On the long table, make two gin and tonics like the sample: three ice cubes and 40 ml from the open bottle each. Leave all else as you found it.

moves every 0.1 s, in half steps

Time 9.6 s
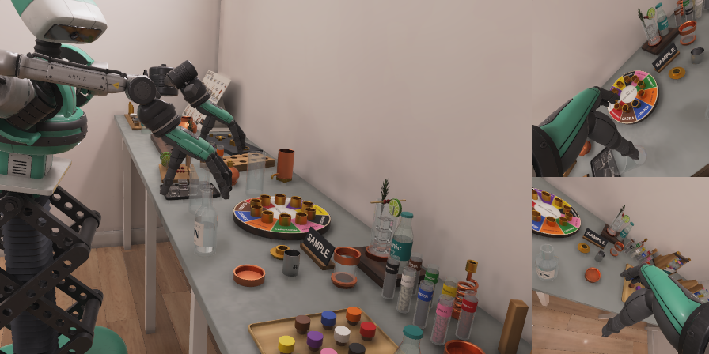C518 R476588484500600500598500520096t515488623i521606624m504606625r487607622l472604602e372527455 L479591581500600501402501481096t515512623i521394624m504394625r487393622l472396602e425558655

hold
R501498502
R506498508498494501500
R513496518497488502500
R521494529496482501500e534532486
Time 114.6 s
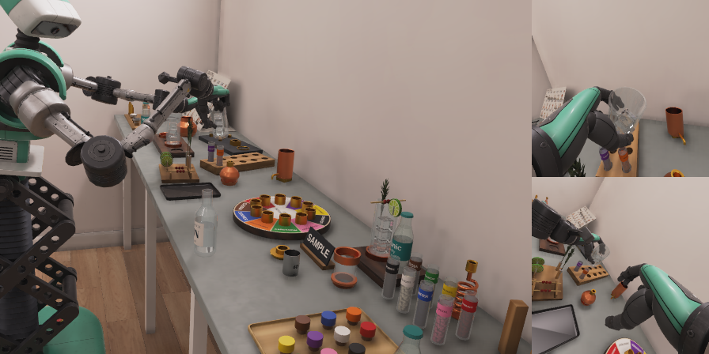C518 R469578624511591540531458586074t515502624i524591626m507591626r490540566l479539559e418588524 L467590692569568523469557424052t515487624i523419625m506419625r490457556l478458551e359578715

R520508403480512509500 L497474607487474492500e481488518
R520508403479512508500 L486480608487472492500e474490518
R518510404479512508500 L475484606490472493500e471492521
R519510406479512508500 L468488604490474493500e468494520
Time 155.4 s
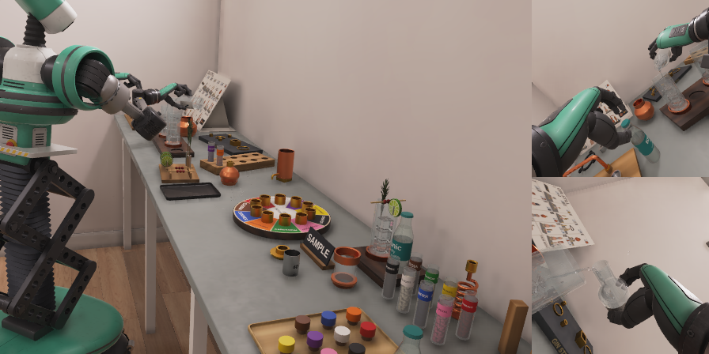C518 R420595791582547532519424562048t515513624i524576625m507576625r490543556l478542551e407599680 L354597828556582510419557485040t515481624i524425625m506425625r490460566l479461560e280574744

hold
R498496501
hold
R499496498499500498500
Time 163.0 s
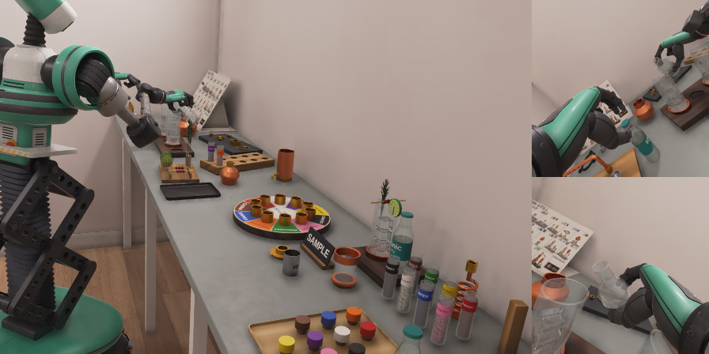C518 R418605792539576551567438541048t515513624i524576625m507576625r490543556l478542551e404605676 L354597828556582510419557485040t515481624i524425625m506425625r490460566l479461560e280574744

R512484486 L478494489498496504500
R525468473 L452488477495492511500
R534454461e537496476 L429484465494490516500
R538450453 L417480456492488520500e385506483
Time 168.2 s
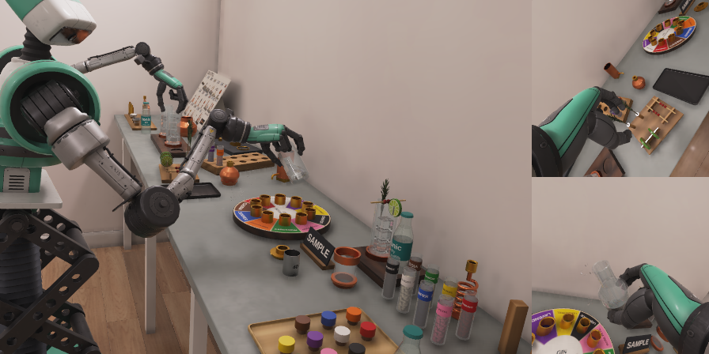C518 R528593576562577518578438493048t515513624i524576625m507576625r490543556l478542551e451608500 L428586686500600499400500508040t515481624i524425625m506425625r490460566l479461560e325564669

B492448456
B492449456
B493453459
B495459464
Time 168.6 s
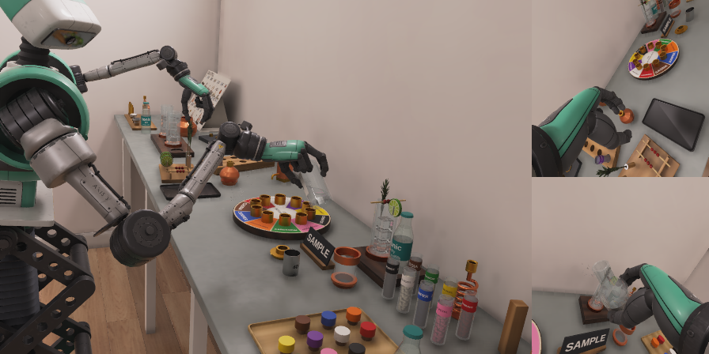C518 R538593538563577511577439484048t515513624i524576625m507576625r490543556l478542551e453608468 L451585658500600500402500520040t515481624i524425625m506425625r490460566l479461560e350564652

B496468472
B497479481
B499491492
hold
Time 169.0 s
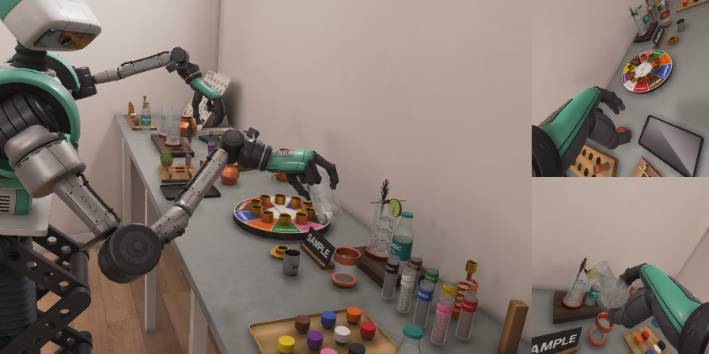C518 R542593517564577507576439479048t515513624i524576625m507576625r490543556l478542551e452608453 L462585643500600500403500525040t515481624i524425625m506425625r490460566l479461560e360564643

hold
hold
hold
hold
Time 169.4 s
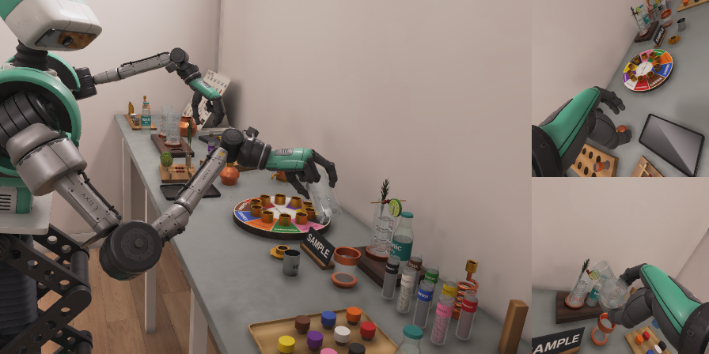C518 R542593519564577507576438479048t515513624i524576625m507576625r490543556l478542551e452608454 L461586644500600500403500525040t515481624i524425625m506425625r490460566l479461560e360564643

hold
hold
hold
hold
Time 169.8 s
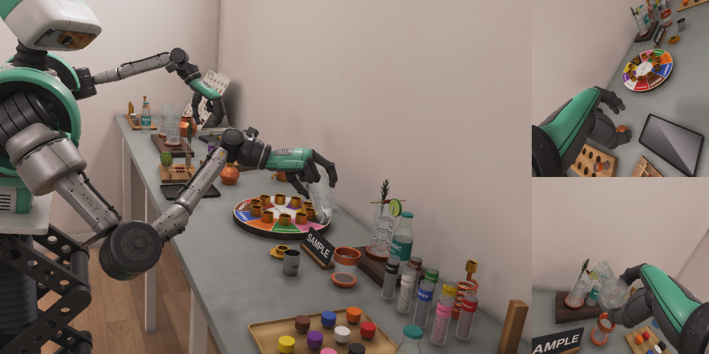C518 R541593519564577507576438479048t515513624i524576625m507576625r490543556l478542551e452608453 L461586644500600500403500525040t515481624i524425625m506425625r490460566l479461560e360564643

R487504502503494505500
R472510505507486510500
R460518513512480514500
R458524520514476517500
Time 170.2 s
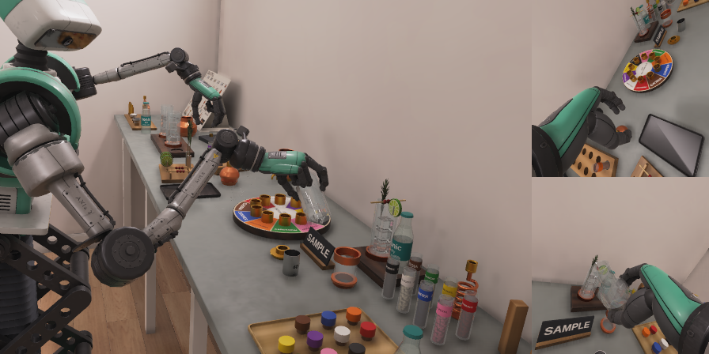C518 R535596521556581519583446484048t515513624i524576625m507576625r490543556l478542551e449610450 L461586644500600500403500525040t515481624i524425625m506425625r490460566l479461560e360564643

R459530529517474520500
R467532536517474520500
R472534544517474520500
R477532548515474518500
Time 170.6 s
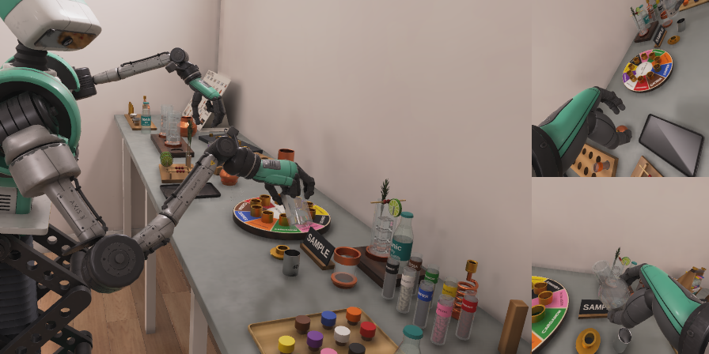C518 R527604531538584539592461496048t515513624i524576625m507576625r490543556l478542551e446612448 L461586644500600500403500525040t515481624i524425625m506425625r490460566l479461560e360564643

R477532551515472518500e500500500
R474532550517472520500
R467532543517474520500
R454530535514474520500
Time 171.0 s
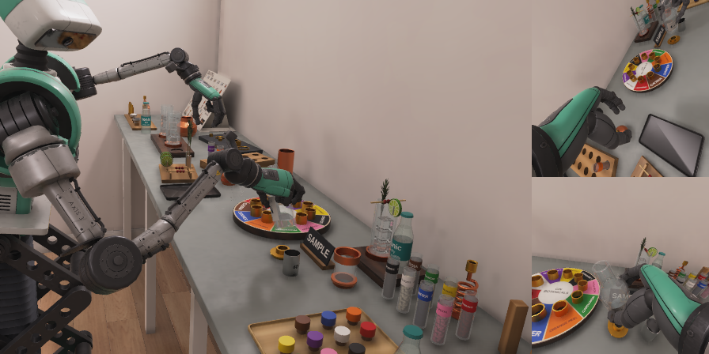C518 R520611541516583554596475511048t515513624i524576625m507576625r490543556l478542551e444613448 L461586644500600500403500525040t515481624i524425625m506425625r490460566l479461560e360564643

R442526522515474518500
R433520506517474520500
R428516492517474520500
R425512484515474518500
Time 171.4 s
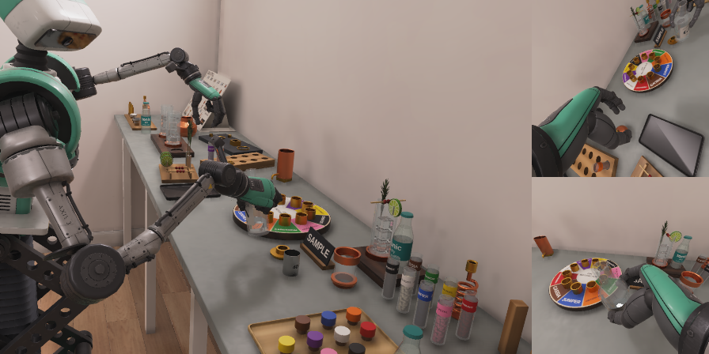C518 R506615543495577563596485526048t515513624i524576625m507576625r490543556l478542551e439614442 L461586644500600500403500525040t515481624i524425625m506425625r490460566l479461560e360564643

R423512478515472518500
R423510474515472521500
R422510469515474521500
R424512468515474518500
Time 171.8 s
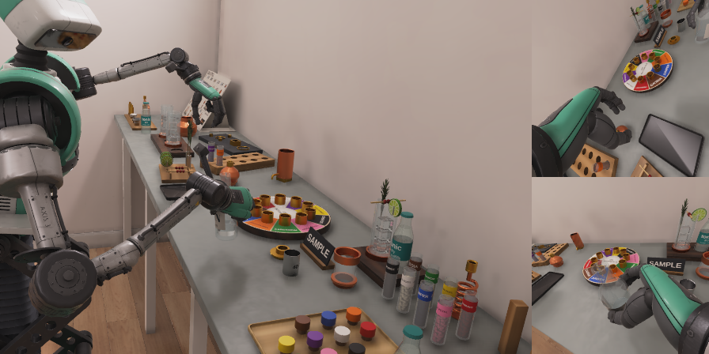C518 R487618537469565569589496545048t514513624i524576625m507577625r490543556l478542551e431612429 L461586644500600500403500525040t515481624i524425625m506425625r490460566l479461560e360564643

R430514471513476515500
R444514476509482513500
R467520484507488510500
R485522493
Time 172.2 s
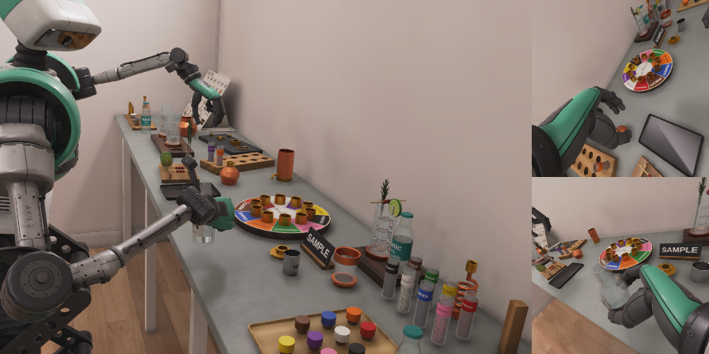C518 R476622532456558569584499554048t514513624i524576625m507577625r490543556l478542551e424610422 L461586644500600500403500525040t515481624i524425625m506425625r490460566l479461560e360564643

R496514498
R499504498
hold
hold
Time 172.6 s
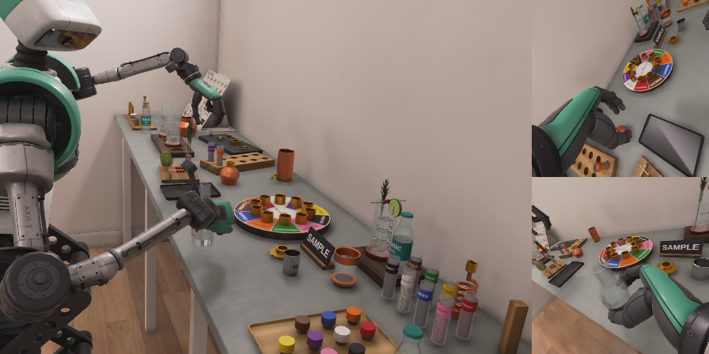C518 R476623532455557569584500555048t514513624i524576625m507577625r490543556l478542551e423611422 L461586644500600500403500525040t515481624i524425625m506425625r490460566l479461560e360564643

R500510500498498501500
R500522500t504531492i498488498m500484495
R500524500501498502500
R500522500t503524496i498491499m500488497
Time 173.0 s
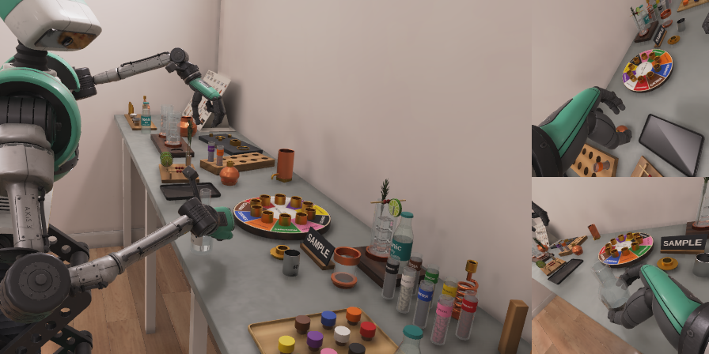C518 R476627532454557568583500556048t516513624i523577625m507577625r490543556l478542551e423611422 L461586644500600500403500525040t515481624i524425625m506425625r490460566l479461560e360564643

R500514500t500508500i500497500m500496499
Rt498499500i501500500m499500500
R500510497t497499500i500501500m499501500
Rt497499500i500501500m499502500
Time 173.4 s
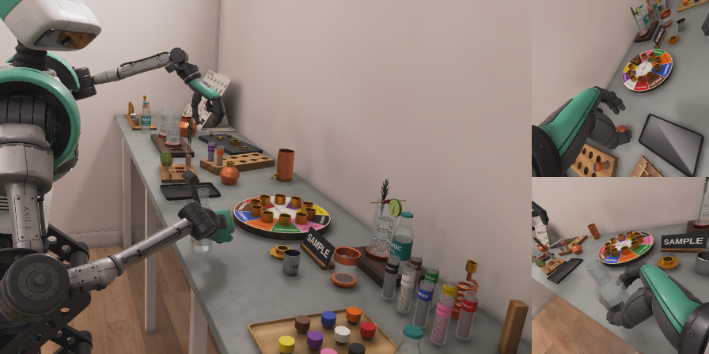C518 R476628533454557568583500556053t516511624i524579626m507578625r490543556l478542551e422612423 L461586644500600500403500525040t515481624i524425625m506425625r490460566l479461560e360564643

Rt498499500i499502500m500503500
Rt499496500i500505500m500505500r500499501l500499501
Rt500492499i500511499m500510500r500500503l501498504
Rt500493500i500509500m500509501r500499505l500499503
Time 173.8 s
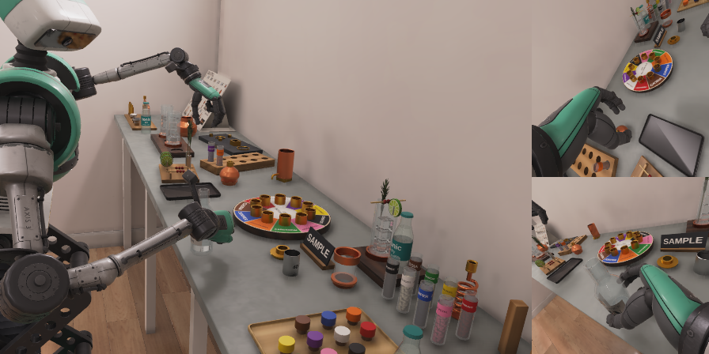C518 R476629532454557568583501556067t514504624i524587625m506586625r490543558l478541553e422612423 L461585644500600500403500525040t515481624i524425625m506425625r490460566l479461560e360564643

Rt501497500m500506500r500497505l501498505
Rr500498505l500500503
R506492491r500499504l500500503
R518476473r500500502l500500502
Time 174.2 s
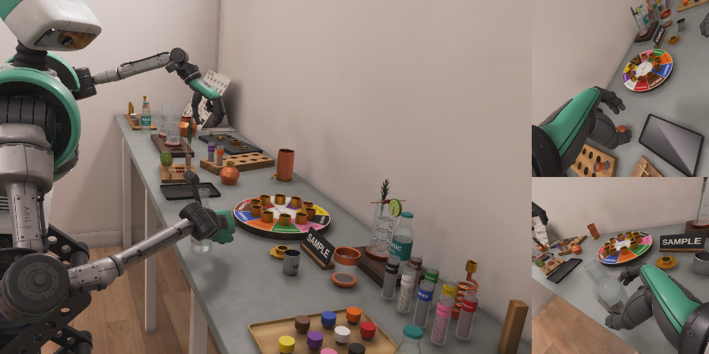C518 R476628532454557568583501556072t515503624i524590626m506590625r490540564l478540557e422611422 L461586644500600500403500525040t515481624i524425625m506425625r490460566l479461560e360564643

R528462456t500506500i500496500m500495500r500500503l501499503
R532456448t500511500i500490500m500489500r500500502l501499502
R537458442496504498500t500513500i500489500m500488500
R543466433490508497500t500510500i500489500m500493500
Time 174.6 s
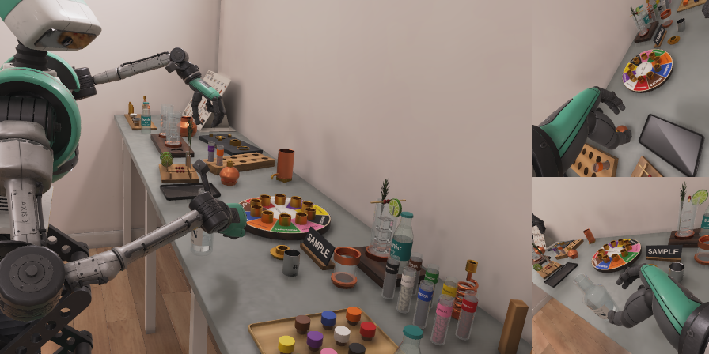C518 R485619519456559568584501554050t515514624i524580626m506579625r490540566l479539560e424606417 L461586644500600500403500525040t515481624i524425625m506425625r490460566l479461560e360564643

R549472424486510498500i500498500r500500499l500500499
R556476414483512497500t500499500i500498500m500499500r500499500l501500500
R561478410480512497500t500499500i500498500r500499500l501500500
R561480410479512495500t500509499i499492499m500495499r500500499l500500499
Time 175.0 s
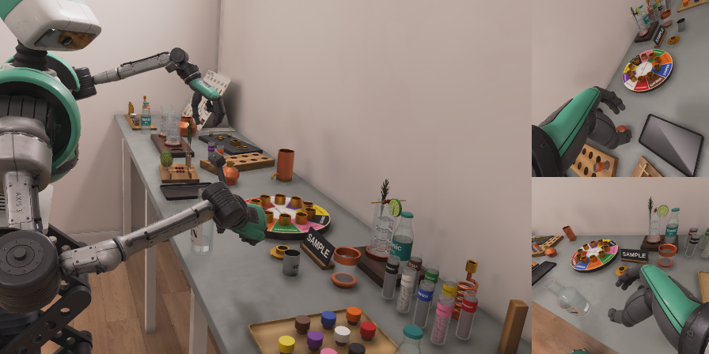C518 R496615502463567564588505547046t515516624i524576626m506577625r490540566l479539559e426597410 L461586644500600500403500525040t515481624i524425625m506425625r490460566l479461560e360564643

R561480413479514495500t500501500i500498500m500499500r500501500l499500500
R561480413479514495500t500504500i500498500m500498500e515456480
R564478413479514495500t500497500i500503500r500500501l500500501e517454483
R565478415479514495500i500502500e521456488
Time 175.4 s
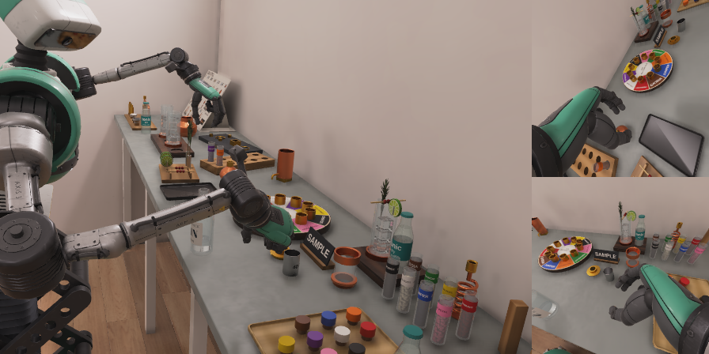C518 R512611480473579555593508535039t515520624i523574625m506574625r490540566l478539560e429588406 L461585644500600500403500525040t515481624i524425625m506425625r490460566l479461560e360564643

R565476415479516495500t500498500l501500500
R565476415479516495500m500501500
R566474417479516495500
R565474415477516495500
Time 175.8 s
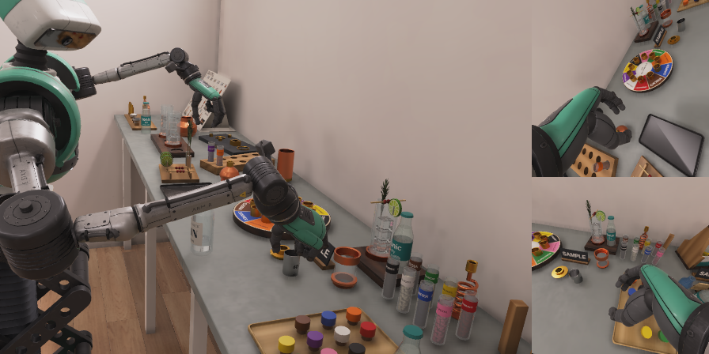C518 R527606461481588545597509522041t515519624i524575625m506575625r490540566l479539559e434579405 L461586644500600500403500525040t515481624i524425625m506425625r490460566l479461560e360564643

R564476413477516495500
R560476411477516495500
R560476411477516495500
R560478411477516495500
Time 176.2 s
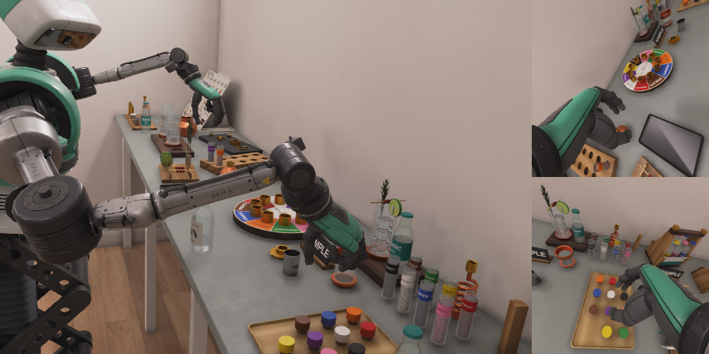C518 R541601441489595530599508509041t515518624i524575625m506575625r490540566l479539559e441574407 L461585644500600500403500525040t515481624i524425625m506425625r490460566l479461560e360564643

R560480411477516495500
R558482412475518493500
R559484414475518493500
R559486414475518493500
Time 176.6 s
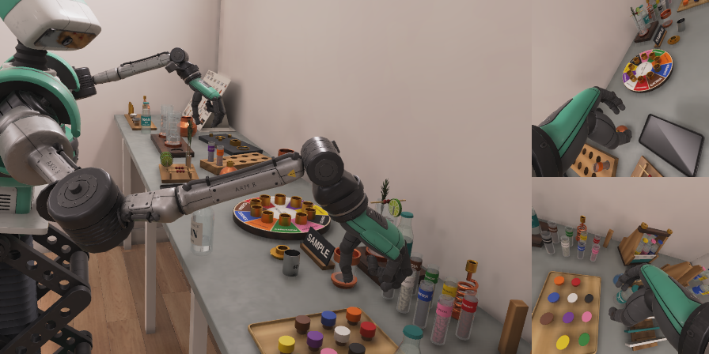C518 R554597421496599515600505495041t515518624i524575625m506575625r490540566l479539559e450573414 L461585644500600500403500525040t515481624i524425625m506425625r490460566l479461560e360564643

R556488419477516495500
R549494431479514495500
R537502449482510495500
R524514471488506496500
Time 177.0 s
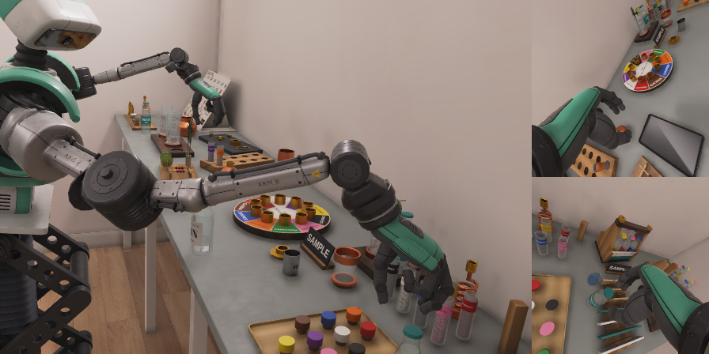C518 R563596408499600502599501486041t515519624i524575625m506575625r490540566l479539559e459568422 L461586644500600500403500525040t515481624i524425625m506425625r490460566l479461560e360564643

R511518488
hold
R501502502499500498500
R501500502
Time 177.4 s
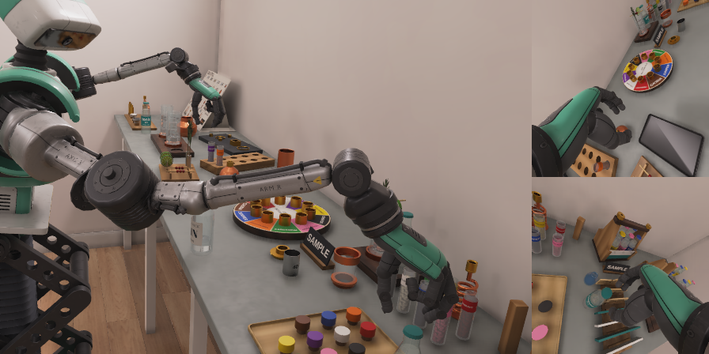C518 R565598406500600500599500485041t515519624i524575625m506575625r490540566l479539559e460568423 L461585644500600500403500525040t515481624i524425625m506425625r490460566l479461560e360564643

hold
R505506504
R515518511
R520532515
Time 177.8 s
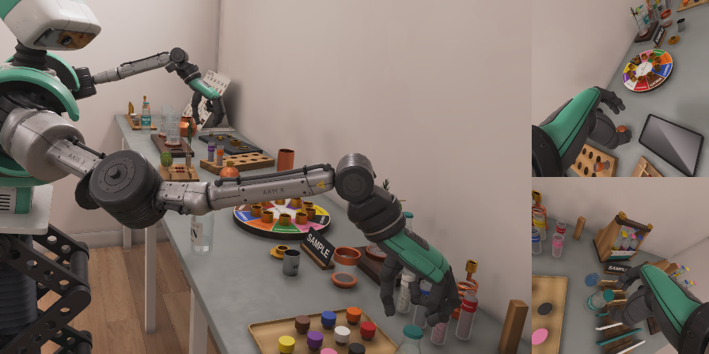C518 R566600407500600500599500485041t515519624i524575625m506575625r490540566l479539559e461568425 L461585644500600500403500525040t515481624i524425625m506425625r490460566l479461560e360564643

R516542513
R509542506500502500500
R504534502
R500522500t500505500i500495500m500496500
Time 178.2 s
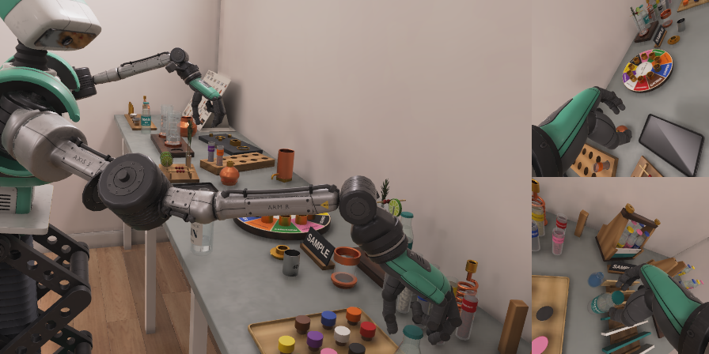C518 R569609409500600500599500485041t515519624i524575625m506575625r490540566l479539559e462570428 L461586644500600500403500525040t515481624i524425625m506425625r490460566l479461560e360564643

R500510500
R500502500i500495500m500496500
Rt500503500i500495500m500496500
Rt500503500i500495500m500496500
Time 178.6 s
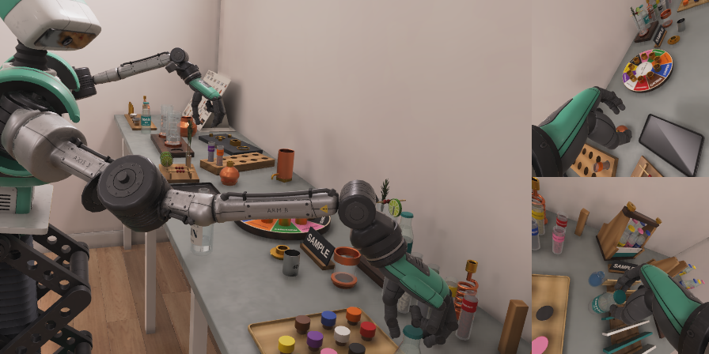C518 R568610409500600500599500485029t515524624i524567626m506569625r490540566l479539559e462571428 L461586644500600500403500525040t515481624i524425625m506425625r490460566l479461560e360564643

Rt500503500i500494500m500496500
Rt500504500i500494500m500496500
Rt500504500i500494500m500496500
Rt500504500i500499499m500496500
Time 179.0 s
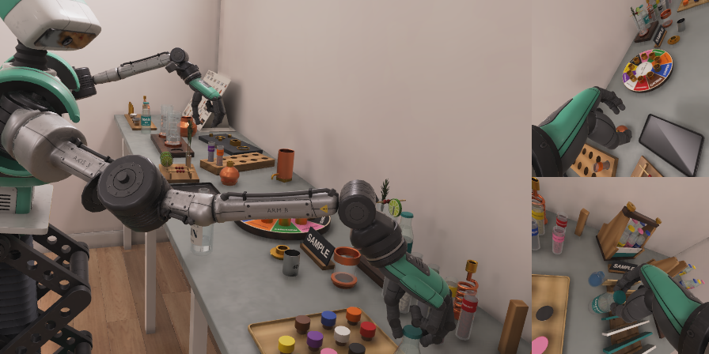C518 R568610409500600500599500485020t515528624i524562626m506564625r490540566l479539559e462571428 L461586644500600500403500525040t515481624i524425625m506425625r490460566l479461560e360564643

Rt500499500m500496500
Rt499500500i500498499m500501500
Rt500508498i499494499m500498499r500500499l500500499
Rt501516496i499491498m500495498r500500497l500500497
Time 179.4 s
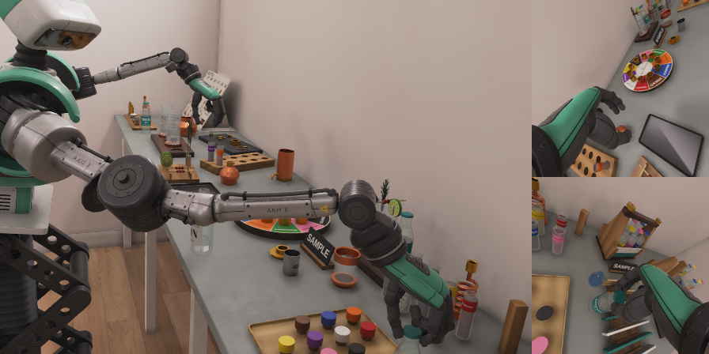C518 R568610409500600500599500485018t515529624i524561625m506564625r490540566l479539559e462571428 L461586644500600500403500525040t515481624i524425625m506425625r490460566l479461560e360564643

R500500500t502516496m500493498l501500497
Ri499492498r500500497
R500488500m499493497r500500497l501501498
R499468498i498492497r500500497l500500498
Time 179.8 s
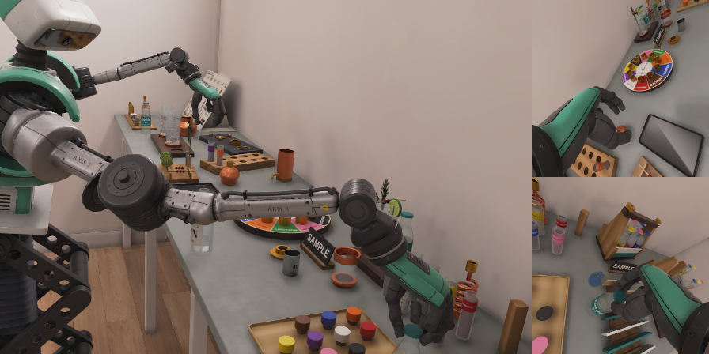C518 R569609409500600500599500485016t515530624i524560626m506563625r490540562l479540556e462570428 L461586644500600500403500525040t515481624i524425625m506425625r490460566l479461560e360564643

R498450501t502515496i498491497r500500497l500500498
R495444503t502517495i498490497m500492497r500500497l500500498
R489448512t502519493m500491496l500501498
R478456531t502520493i498489496r500501498l500501498
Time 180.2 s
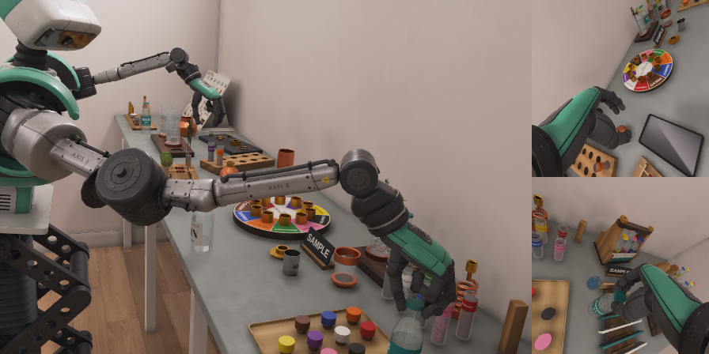C518 R567598411500600500599500484016t515531624i524560626m506563625r490540559l479540553e462568427 L461586644500600500403500525040t515481624i524425625m506425625r490460566l479461560e360564643

R463462551
R451466569t502519494m500490496r500501498l500501499e458518451
R446470580
R447476584
